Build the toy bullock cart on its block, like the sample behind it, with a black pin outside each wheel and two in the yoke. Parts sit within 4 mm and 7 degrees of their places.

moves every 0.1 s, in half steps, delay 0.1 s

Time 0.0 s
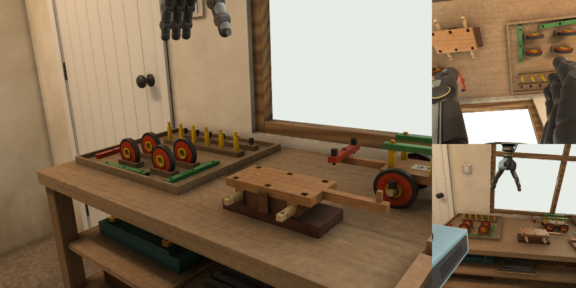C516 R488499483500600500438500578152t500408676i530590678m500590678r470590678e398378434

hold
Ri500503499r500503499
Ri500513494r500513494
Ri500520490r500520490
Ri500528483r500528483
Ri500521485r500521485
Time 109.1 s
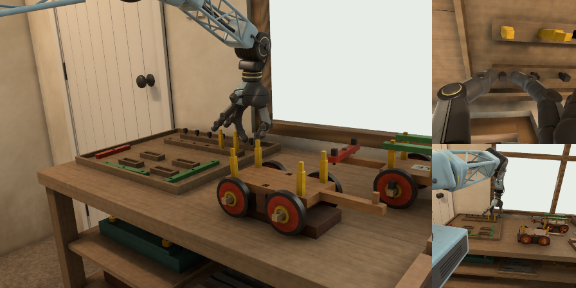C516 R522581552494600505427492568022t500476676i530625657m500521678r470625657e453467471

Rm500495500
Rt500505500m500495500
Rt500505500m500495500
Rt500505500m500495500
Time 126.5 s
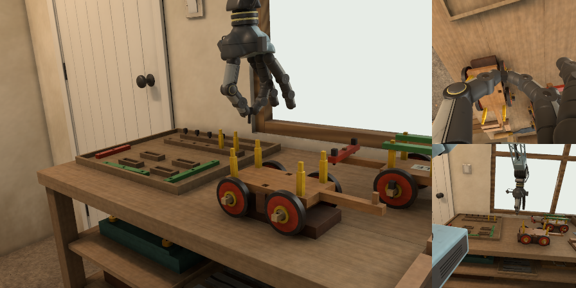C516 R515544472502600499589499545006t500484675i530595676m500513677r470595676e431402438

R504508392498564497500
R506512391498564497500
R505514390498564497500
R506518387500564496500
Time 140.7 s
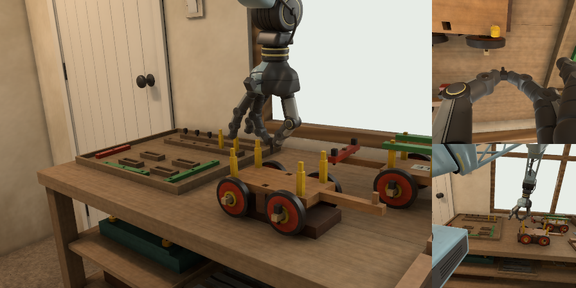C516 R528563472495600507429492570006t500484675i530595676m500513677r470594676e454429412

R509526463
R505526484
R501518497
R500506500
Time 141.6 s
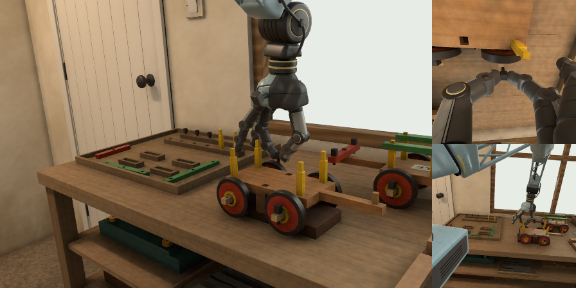C516 R529568465495600506429492570006t500484675i530595676m500513677r470594676e455432408

R495506491
R496506493
R496508493
R495508496
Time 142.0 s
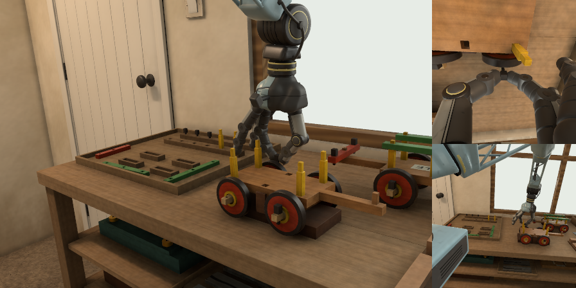C516 R529569463495600506429492570006t500484675i530595676m500513677r470594676e455432407

R496510497
R500510500
R500510500
R500510500
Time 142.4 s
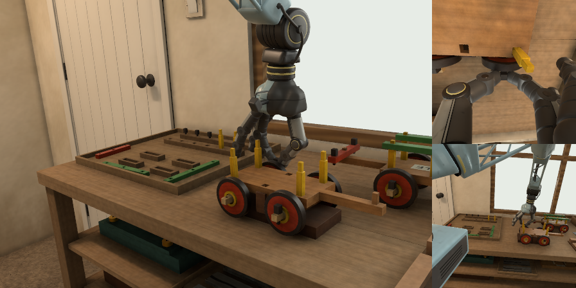C516 R528572463495600507429492570006t500484675i530595676m500513677r470594676e456433406

R498510501
R500510500
R500510500
R500510500
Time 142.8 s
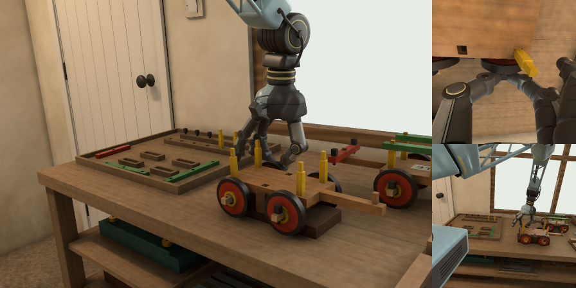C516 R528574463495600506429492570006t500484675i530595676m500513677r470594676e456434407

R500510500
R500510500
hold
hold
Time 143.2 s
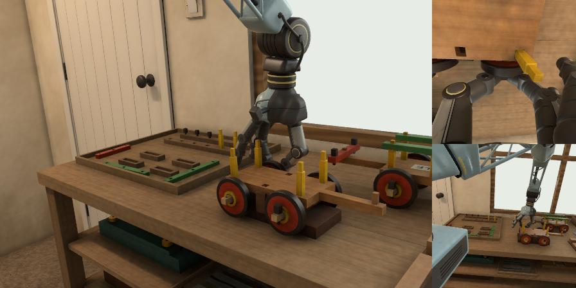C516 R528576463495600506429492570006t500484675i530595676m500513677r470594676e457435407

hold
Rt500509497m500487495
Rt500501500m500499500
Rt500499500m500500499
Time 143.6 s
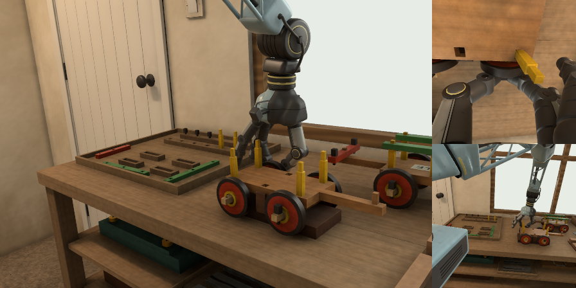C516 R528576463495600506429492570006t500484675i530595676m500513677r470594676e457435407

Rm500500499
Rt500499499m500500499
Rt500499500
Rt500496500m500503500
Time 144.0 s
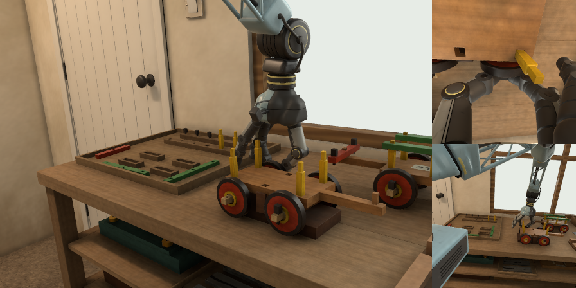C516 R528576463495600506429492570010t500482675i530595676m500515677r470594676e457435407

Rt500495500m500504500
Rt500496500i500502499r500502499
Ri500515492m500503500r500515492
Rt500499501i500520489r500517491
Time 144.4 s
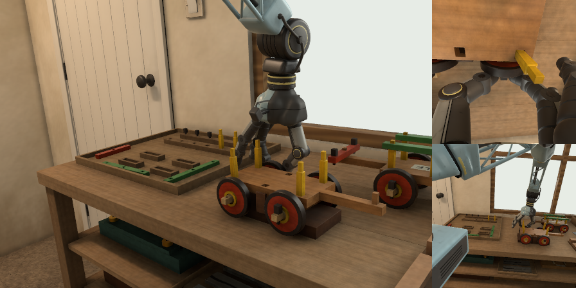C516 R528576463495600506429492570018t500478675i530595676m500519677r470595676e457435407

Ri500520488m500502501r500516490
Rt500499501i500515489r500515489
Ri500510492r500513490
hold
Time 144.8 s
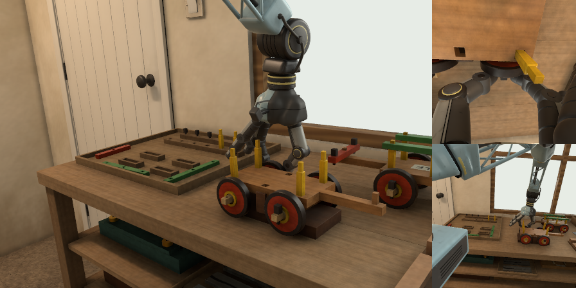C516 R528576463495600506429492570021t500477676i530619662m500521678r470614665e457435407

R500492500i500505496r500505496e501500493
R502478503i500502498r500503498
R505464504
R505454504i500502498
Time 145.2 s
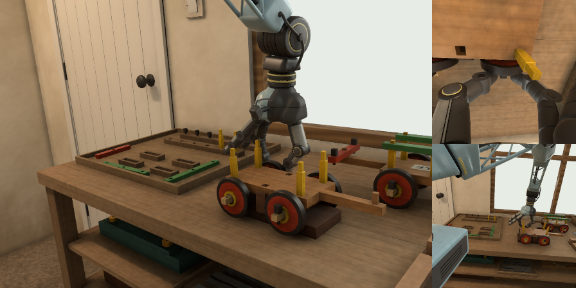C516 R528574463495600507429492570022t500476676i530623658m500522678r470624657e457435406

R502454515
R495458532
R485468559
R475476583
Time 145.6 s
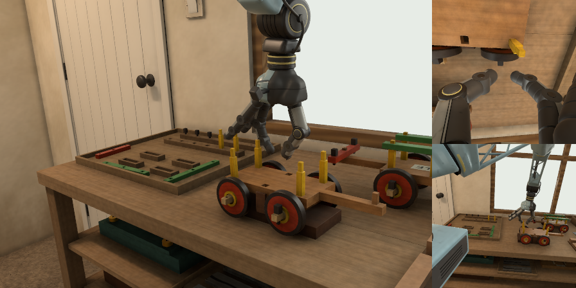C516 R529565466495600507429492570022t500476676i530622659m500522678r470625657e454430407

R468482603
R463488614
R460492621498498501500
R458496622
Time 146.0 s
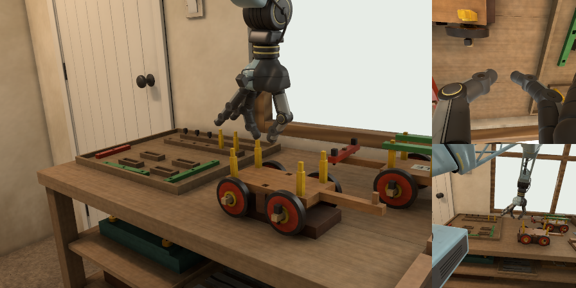C516 R522561486495600506430492570022t500476676i530622659m500522678r470625657e453428419

R458500622
R459502619
R459504619500498500500
R459504619e494524572
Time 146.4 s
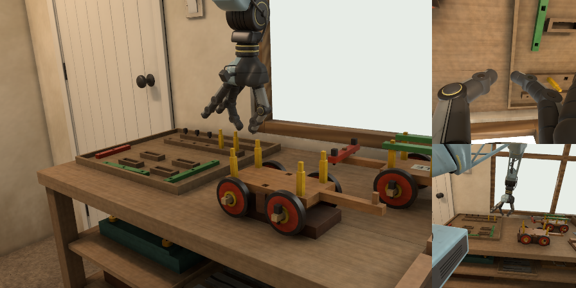C516 R514561511494600505429492570022t500476676i530622659m500522678r470625657e452430436

R457506620
R457510620502498499500
R457510620
R457514620
